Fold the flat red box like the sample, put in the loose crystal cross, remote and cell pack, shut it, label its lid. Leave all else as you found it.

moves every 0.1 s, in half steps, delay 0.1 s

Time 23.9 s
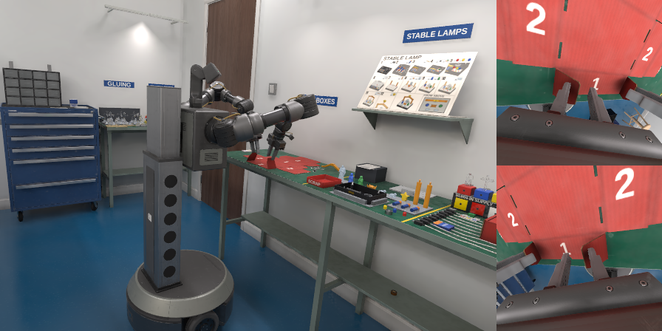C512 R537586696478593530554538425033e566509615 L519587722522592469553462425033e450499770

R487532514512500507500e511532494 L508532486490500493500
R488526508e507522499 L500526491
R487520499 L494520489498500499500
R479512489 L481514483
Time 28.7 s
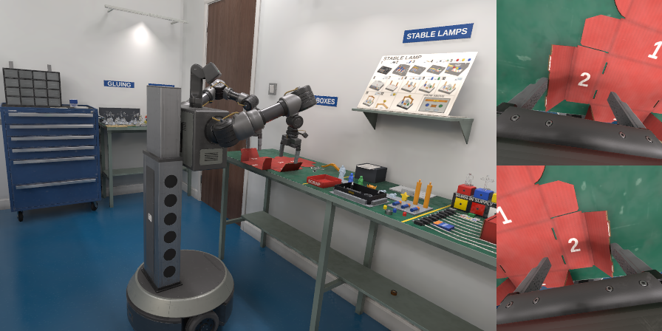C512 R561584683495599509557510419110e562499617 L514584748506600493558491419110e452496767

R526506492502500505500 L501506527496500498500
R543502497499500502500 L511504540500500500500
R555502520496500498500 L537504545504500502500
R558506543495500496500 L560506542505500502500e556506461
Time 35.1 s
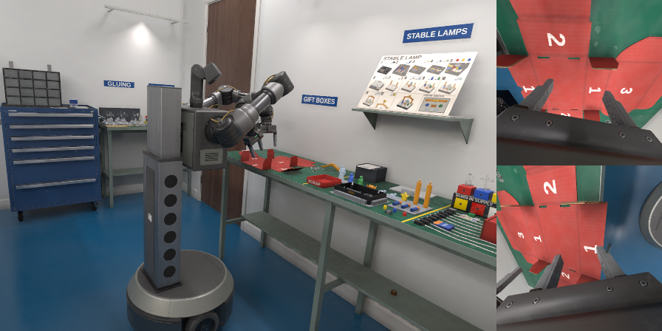C512 R519580695533589533440546435062e537484643 L536576739514597483591495541090e465503761

R492562499501522503500e476538555 L496554494498478505500
R511566509 L501566498
R517562512499502502500 L501566498499498502500
R514550508 L498552499
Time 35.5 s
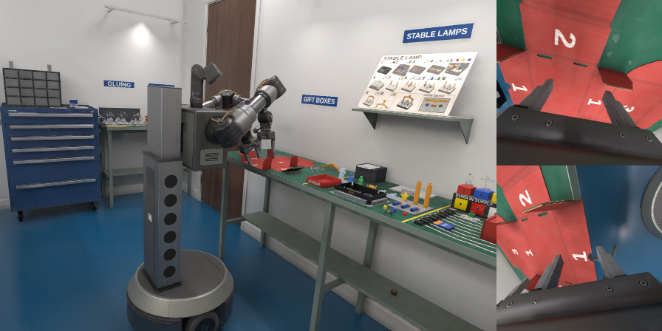C512 R516593694538588527428547449062e530489655 L535588737512598483582500558090e466509763

R508532506 L498534499
R505514504 L500516500
hold
R500500500
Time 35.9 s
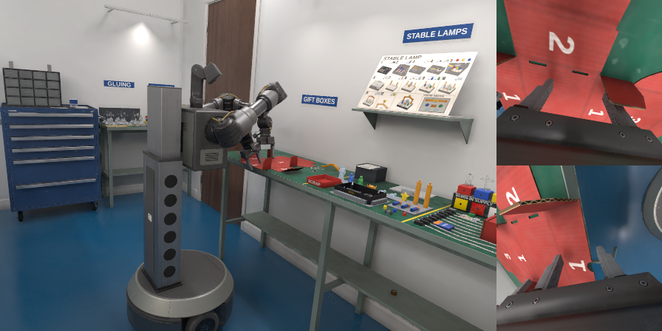C512 R518598695538589527428546448062e532496658 L535594737512598483582501558090e468515764

hold
hold
R509504504501502498500 L498510499
R518508508 L498518499501500498500
R518506510 L498526499
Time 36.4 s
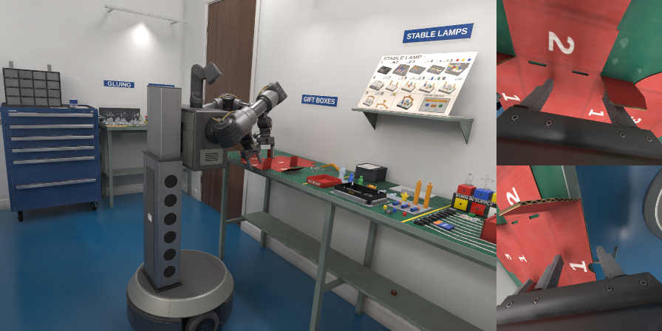C512 R519599695539588527428547449062e532497659 L535595737512598483582500558090e468515764

R512498507502500501500 L500524500
R503484503 L498514499
R502472501
R505462502497500501500
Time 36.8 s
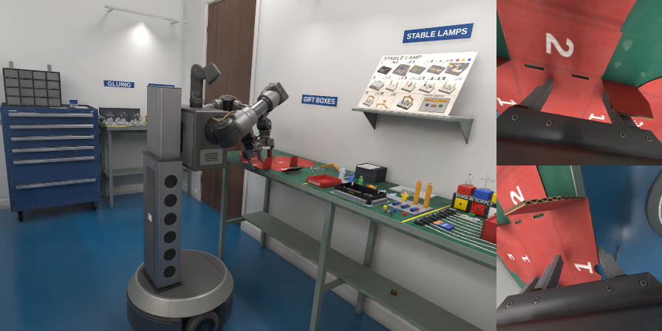C512 R521598697539588527428547449062e534497657 L535597737512598483582500558090e468517765

R510454507497500503500
R517452512493500510500
R523456517488500517500
R531466520482500525500
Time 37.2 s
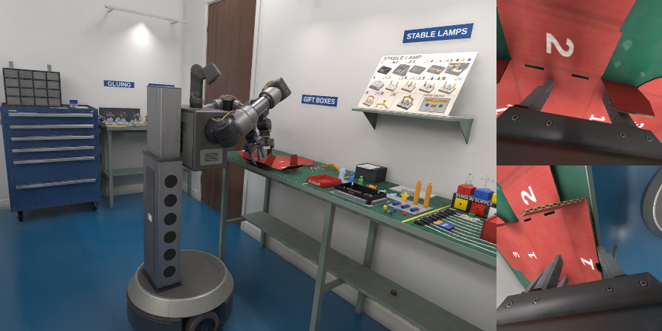C512 R523589698534591524426542448062e536492652 L535597737513598483581500558090e468517765

R534474526480500531500
R538484528479500532500e527512479
R534498526479500532460
R518530514480502531460
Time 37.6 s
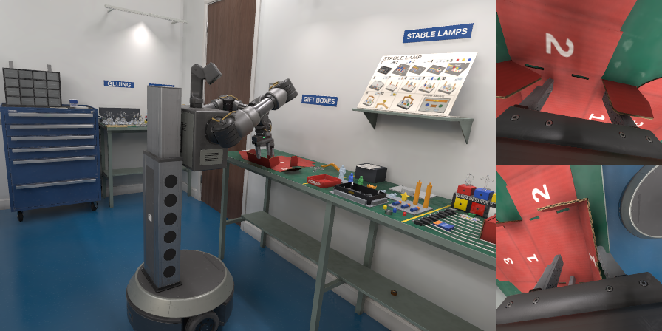C512 R528585701518598512420521443062e543492645 L535597737513598483581500558090e468517765

R498560499484502526460
R487566490489500515460
R483550488496500505470 L502510501
R486530492 L518490508
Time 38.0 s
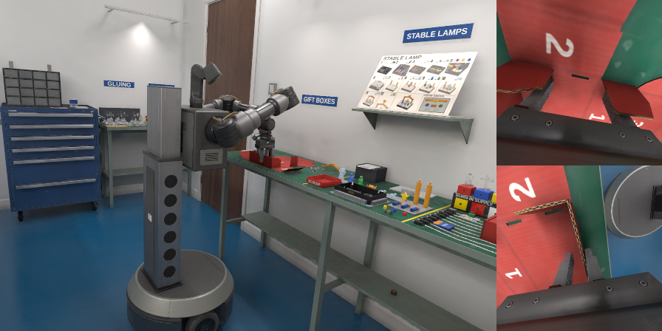C512 R529593702500600500418500442022e547501647 L535597737513598483581500558090e468517765

R495514498 L540470518504502502500
R498510499 L564468534516500503500
L567482547528500506500
L537494549529498508500
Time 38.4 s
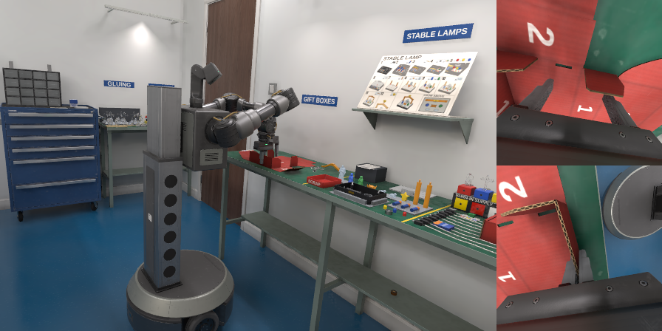C512 R527595701501600500418501442003e547502647 L542593741511598487582498558090e473514758

L499498541525498509500
L473504536517498505500e489482504
L466506527
L478506516
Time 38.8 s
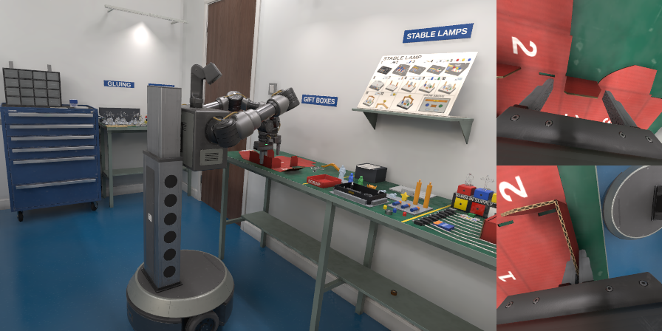C512 R527595701501600501419501442003e547502648 L544592749506600504581493558090e479511749

hold
L500502500
hold
hold
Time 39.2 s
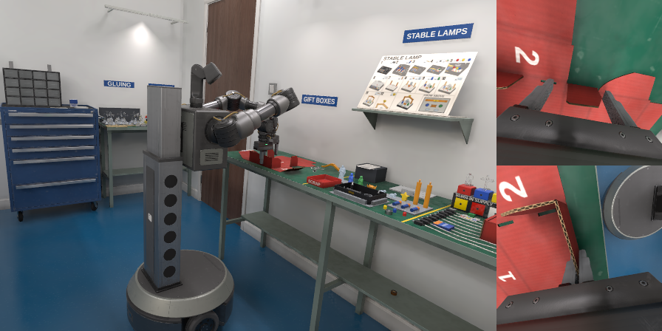C512 R527595701501600501419501442002e547502648 L541593751506600505581492558090e477510752

hold
R500512500 L496500498
L493500495497500501500
R500514500 L490500493497500503500
L492500494
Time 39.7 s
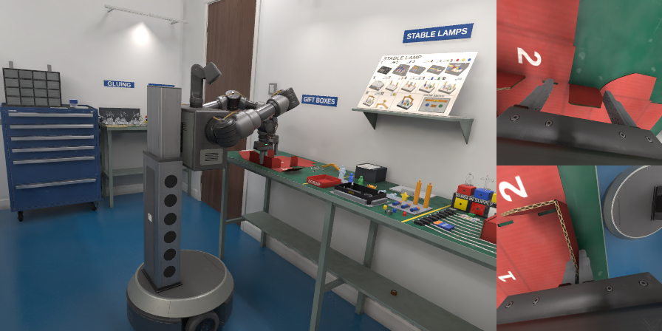C512 R527595701501600500419501442002e547502648 L540593751506600504581493558090e476510752

L492494494496500505500
L492488494494500508500e505486485
L490482493493500512500e511482474
L489476491492500514500e514480469
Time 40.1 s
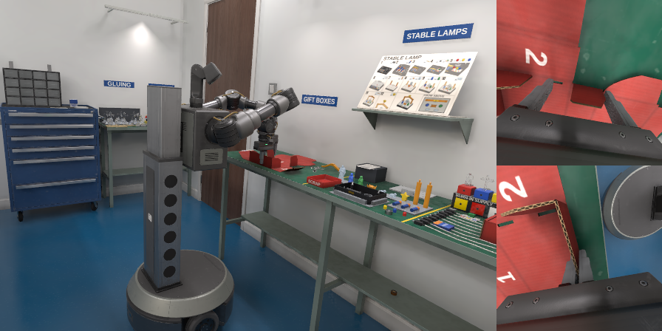C512 R527595701501600500419501442002e547502647 L539592750503600502581497558092e476509752

L484472486489500515500e512478468
L479470484488500517500e508474466
L471472481e496472485
L467478477
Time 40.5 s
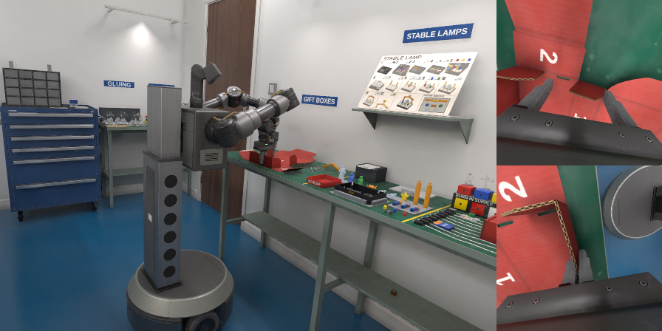C512 R527595701501600500419501442003e547502647 L537586748496600497581505558092e478504746

L460486472
L460492472
L460502472
L461510474499500502500e471486527
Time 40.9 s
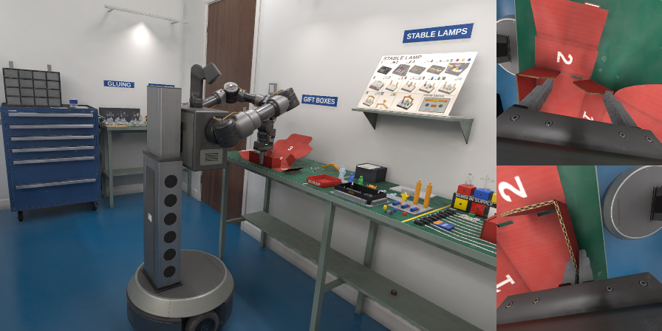C512 R527595701501600500419501441003e547502647 L530581743494600496581507558091e473499749

L464522478505502493500e466484529
R502514501499502502533 L470530483510502487471e467490531
R501512503 L481528488507500490500
R503512503 L492522494
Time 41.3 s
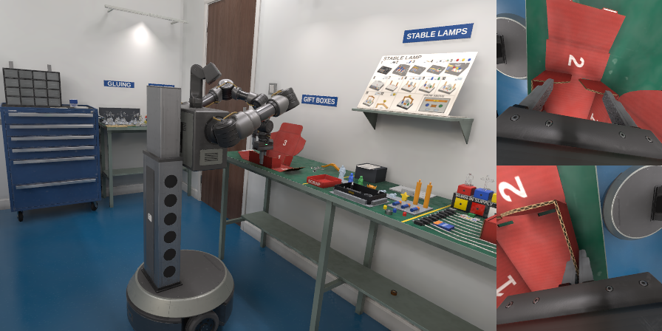C512 R527595701501600501419501441003e547502647 L524581739501600501582498558091e466495755

R505504504 L496514498
R502488501 L498510499
R500478500503496499500
R500474500503490497500
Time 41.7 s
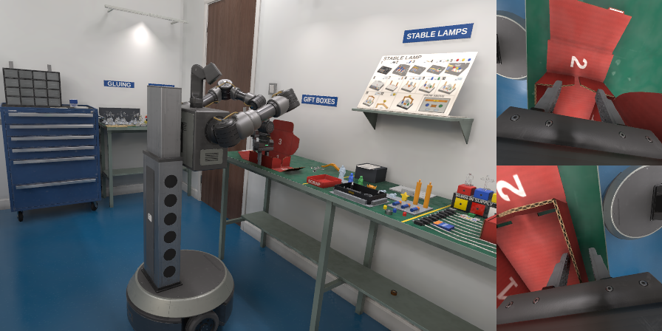C512 R527596701500600500419500442036e547503648 L523583738503600502581496558062e464495756

R500458500508480497500e494462480
R500442500511470496500
R501430498511464494500
R504430495511462494464
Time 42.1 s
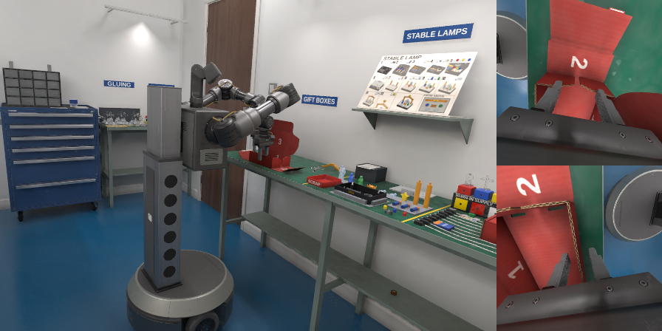C512 R527589701502600504425504434036e546496643 L523583738503600502581497558062e464495756

R512440488513462495500
R523456477513462495500
R538476464513462495500
R549490454514462493500
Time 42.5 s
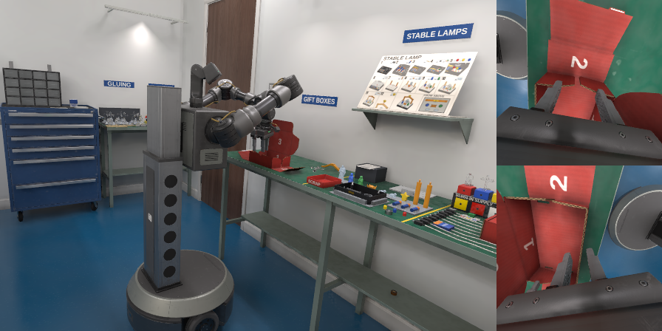C512 R528576699504599514445514418027e548488633 L523583738503600501581497558062e464495756

R554498447514460493500e539502406
R554498445513462495500
R554498447513462495500
R554502447511462494500
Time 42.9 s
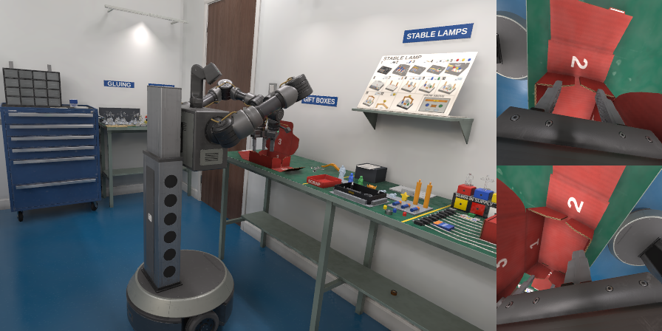C512 R538574690503597525471524408000e556488614 L523583738502600502581497558062e464495756

R556506448512460492500
R556510452514462493500
R558514453513462495500e522536409
R559518456511462494500e516536418
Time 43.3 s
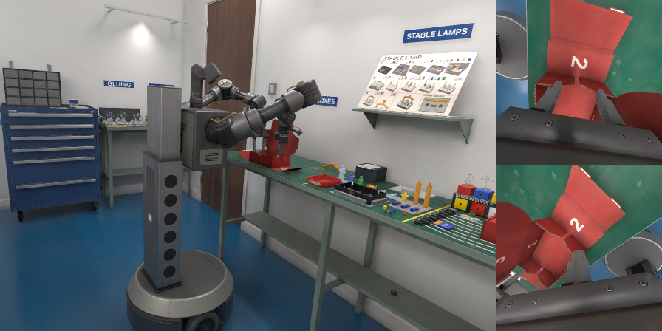C512 R550574678499594535501535406000e563494594 L523583738503600502581497558062e464495756

R560518457512462492500e512538422
R560520457514460493500e509540425
R560520458514460493500e507540433
R555524463513462495500
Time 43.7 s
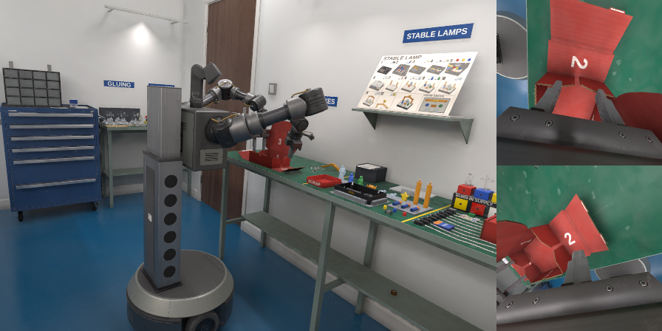C512 R562578669492590542527543414000e565502578 L523583738502600502581497558062e464495756

R551534474511464494500
R543540486511466494500
R531536494509474495500
R520526500506482496500
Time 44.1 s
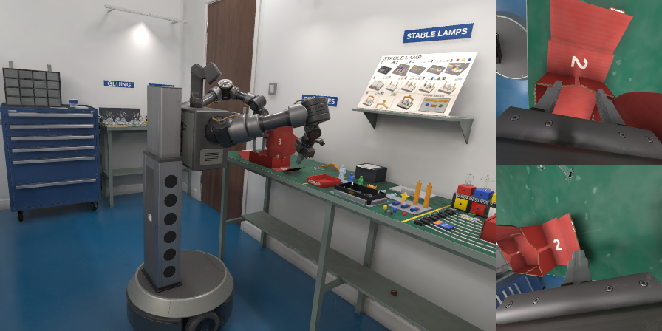C512 R573584663484587547549548428000e567510571 L523583738502600502581497558062e464495756

R510514502503490497500
hold
hold
hold
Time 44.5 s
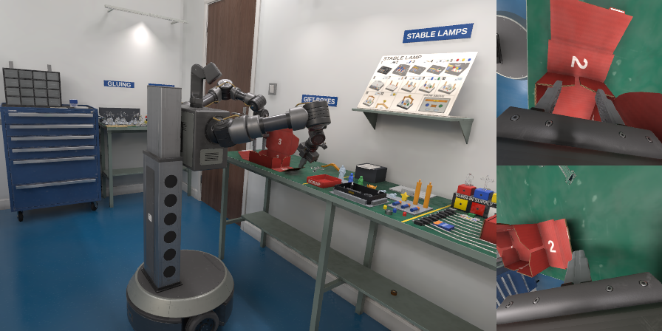C512 R575588663481586548556549434000e568512571 L523583738502600502581497558062e464495756

R502500505499500502500
R504504511501498503500
R501526513508496508500
R494548515513496510500
R482542527513498506500
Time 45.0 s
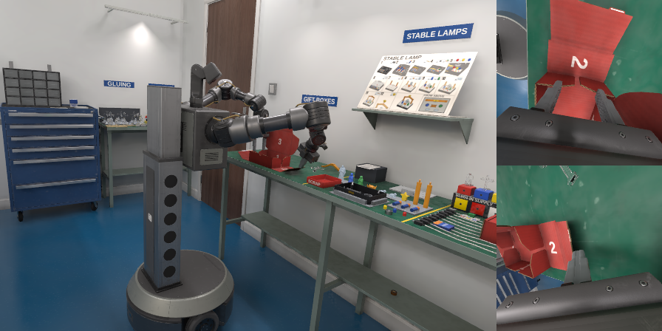C512 R576588664480585548556551435000e569514572 L523583738502600502581497558062e464495756

R470512544510500498500
R465478550505500489500e500480526
R467458545499502487500
R475450537494502489500
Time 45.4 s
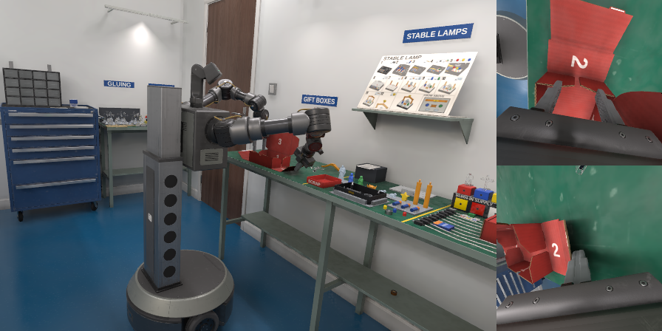C512 R571593671478581554557556440000e570518575 L523583738502600502581497558062e464495756

R477452533491502492512
R475452537489502491500
R472450544489504491526
R468460547490502493500
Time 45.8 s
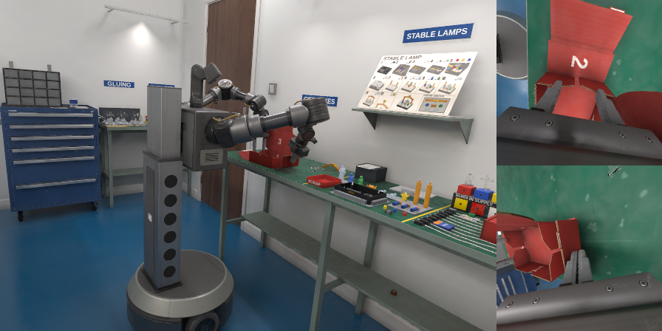C512 R566584677485584551559549436001e568508583 L523583738502600502581497558062e464495756

R465472550492502494519
R464488552
R463500554496500498513e492484564
R468512547495502498500e489486565
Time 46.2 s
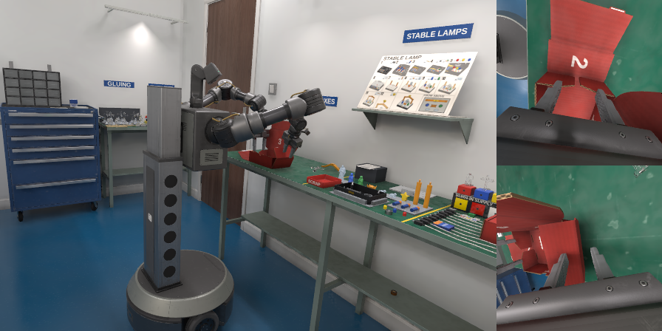C512 R559577688490588546561542432042e566501595 L523583738503600501581497558062e464495756

R474518539492502494500
R476526531491502490500
R477530527495502487500
R484534521492504479500
